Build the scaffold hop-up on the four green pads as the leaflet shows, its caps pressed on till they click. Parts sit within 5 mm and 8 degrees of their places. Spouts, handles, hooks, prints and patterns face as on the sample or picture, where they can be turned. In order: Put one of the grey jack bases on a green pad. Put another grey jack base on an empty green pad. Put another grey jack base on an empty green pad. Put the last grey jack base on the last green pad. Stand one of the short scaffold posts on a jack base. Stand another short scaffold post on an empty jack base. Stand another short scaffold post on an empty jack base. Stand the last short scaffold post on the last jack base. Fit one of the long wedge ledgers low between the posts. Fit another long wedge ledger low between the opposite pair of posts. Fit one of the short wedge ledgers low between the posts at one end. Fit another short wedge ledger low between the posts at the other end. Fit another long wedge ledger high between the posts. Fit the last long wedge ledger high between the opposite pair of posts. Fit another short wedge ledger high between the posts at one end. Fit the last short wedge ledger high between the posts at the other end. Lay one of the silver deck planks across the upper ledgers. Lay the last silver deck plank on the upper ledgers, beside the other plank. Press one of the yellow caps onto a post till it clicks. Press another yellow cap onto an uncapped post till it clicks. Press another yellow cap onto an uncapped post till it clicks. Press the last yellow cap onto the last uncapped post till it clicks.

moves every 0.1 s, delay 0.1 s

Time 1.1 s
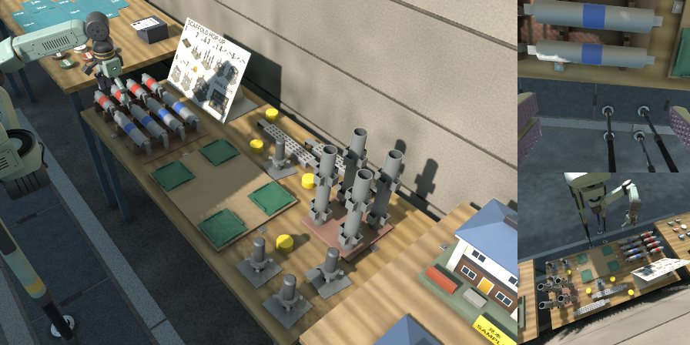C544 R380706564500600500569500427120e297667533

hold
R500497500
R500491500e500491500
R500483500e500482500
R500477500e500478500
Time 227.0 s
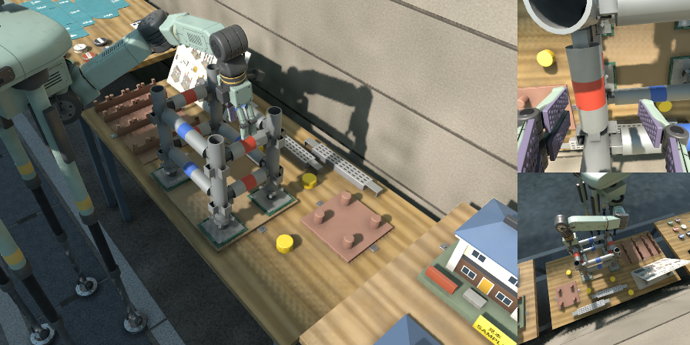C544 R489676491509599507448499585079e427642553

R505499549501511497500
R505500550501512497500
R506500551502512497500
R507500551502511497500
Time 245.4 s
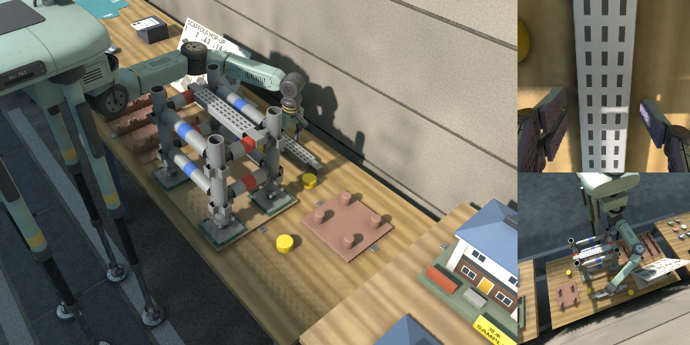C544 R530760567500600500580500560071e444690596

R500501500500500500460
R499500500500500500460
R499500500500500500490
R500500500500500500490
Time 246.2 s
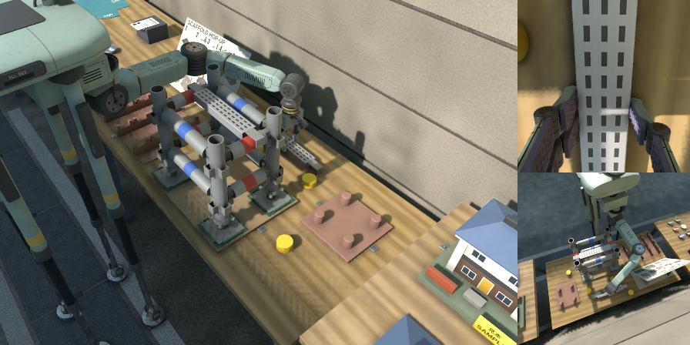C544 R530761567500600500580500560049e444690596

hold
R500488500
R499476499
R496461496e496486504
R492452493e496481505
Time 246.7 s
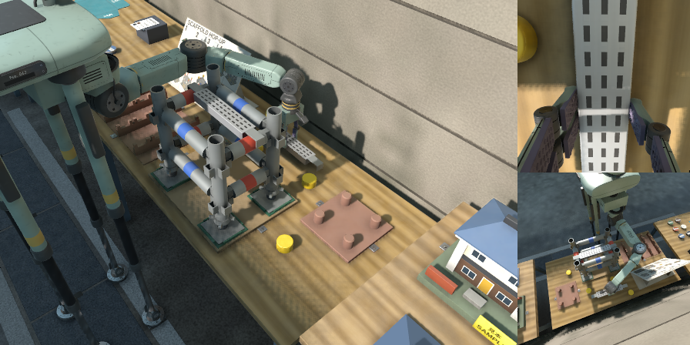C544 R529754567500600500580500560049e444688597

R489447491
R487446490
R486447489
R486447488
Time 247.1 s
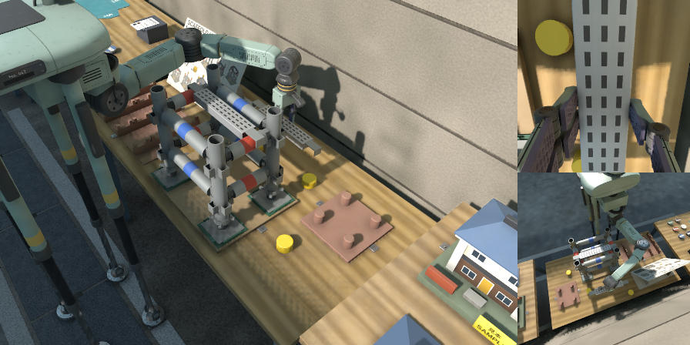C544 R524732563501600500580499560049e442678599

R486448488
R486448487500499500500
R485448486
R484450485e495468494
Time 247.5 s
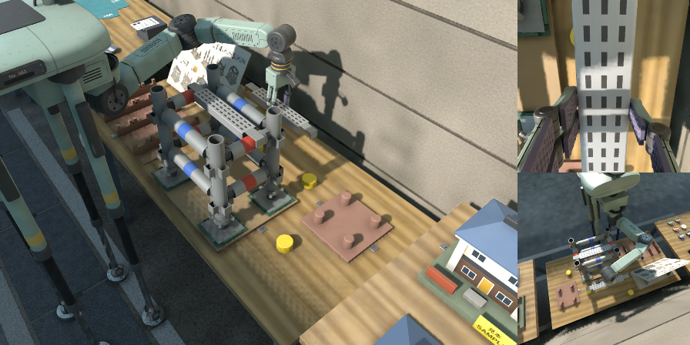C544 R518710558501600500579499561049e439667599

R483449483e492461492
R483450482e493465491
R483450481e495471490
R482453480e496475490
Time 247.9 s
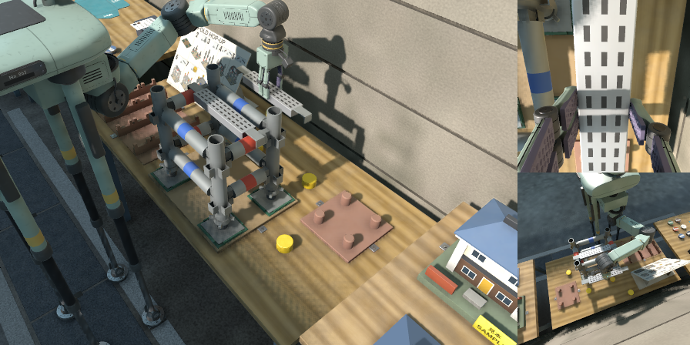C544 R511688550501600501579499561049e436652596

R481454478500499501500
R479454476e499481489
R476458474e499484489
R473464473
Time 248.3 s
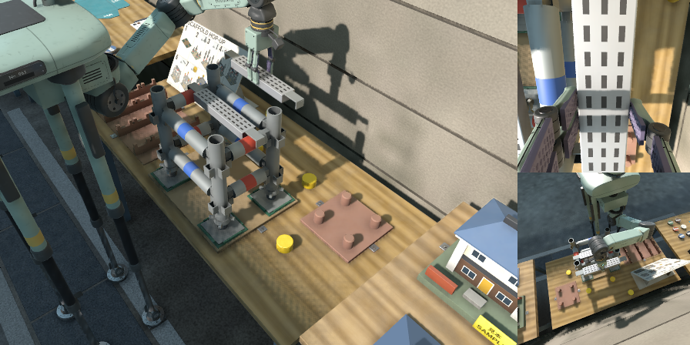C544 R502669540500600501579499562049e435642591

R469473471
R466485470
R463497469499499500500
R460505468
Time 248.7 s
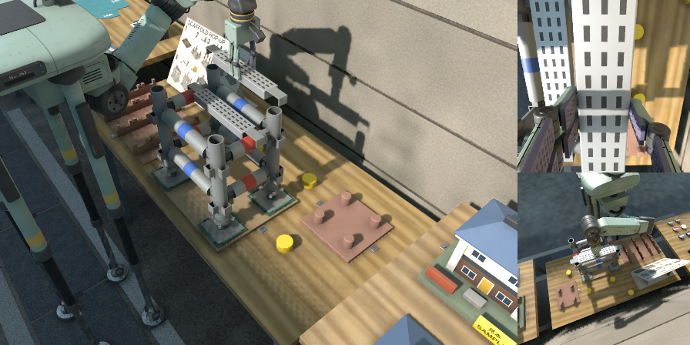C544 R488660527500600501579499562049e433635588

R460513468e496499502
R461519469e503505502
R463525472e506508502
R467527475e514516502
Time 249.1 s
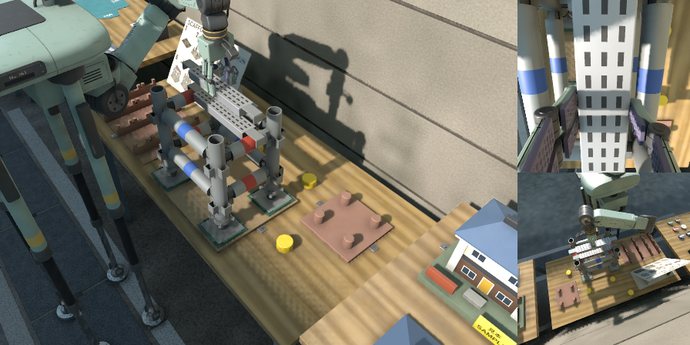C544 R471666514501600500578499562049e431634589

R475524481e515516500
R484519487e509510500
R493510494
hold
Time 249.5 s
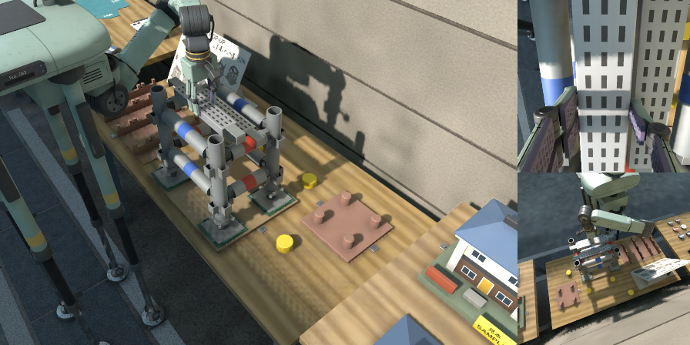C544 R462676507500600500578499562049e435639589

hold
R500499500
R500500500
R500505500501499499500
R500510501502499498500
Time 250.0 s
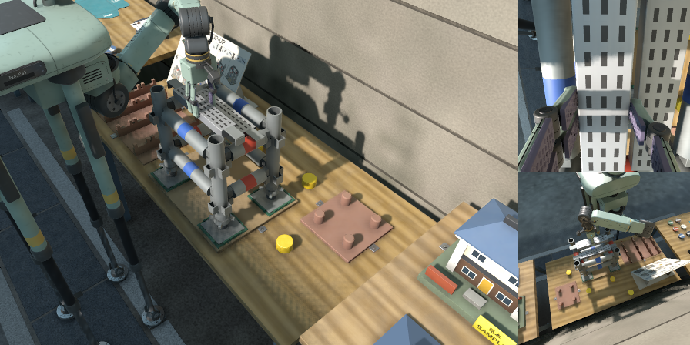C544 R462676506500600500578500562049e435639590

R500512501
R499511500
R500511500
R500511500
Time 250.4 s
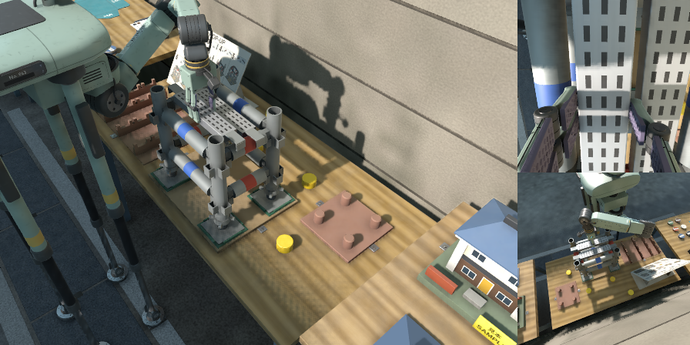C544 R462681507502600502578497563049e435640590

R500510500
R500509500
R500505500
hold
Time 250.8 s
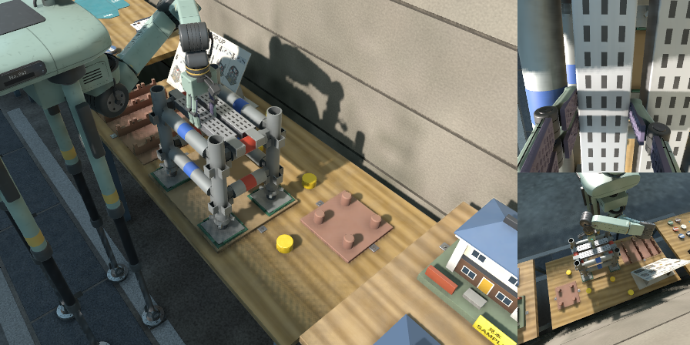C544 R462686507502600502578497563049e436642591

hold
R499502500501500500510
R500501500501500500504
hold
R500500500500500500500
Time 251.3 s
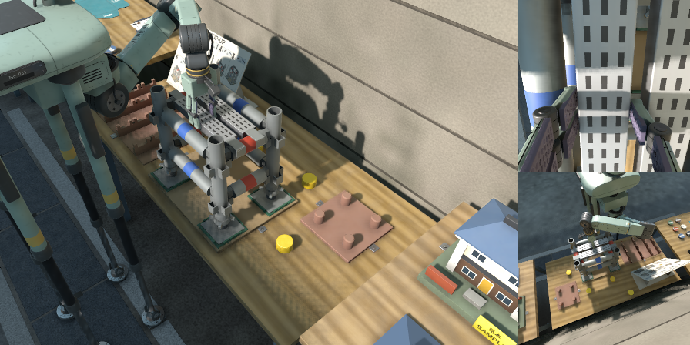C544 R462686507502600502578497563053e436642591

hold
hold
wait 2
R499497499502500497500
R499494499504500494500
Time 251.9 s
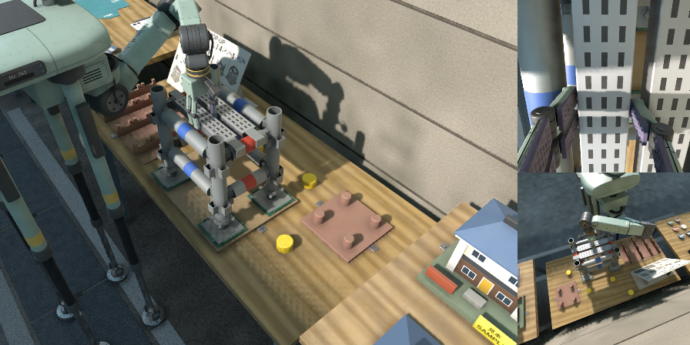C544 R462686507502600502578497563054e436642591

R498493498507500492500e505493491
R498493498508500491500e510497489
R499495498507500491500e507495490
R499497500505500493500e500491492
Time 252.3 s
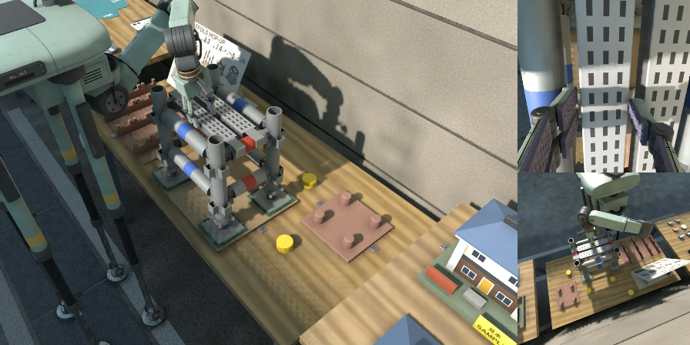C544 R461683506514598512576481562054e437639587

R501499501503500496500
R503500502502500498500
R504500503
R504500504
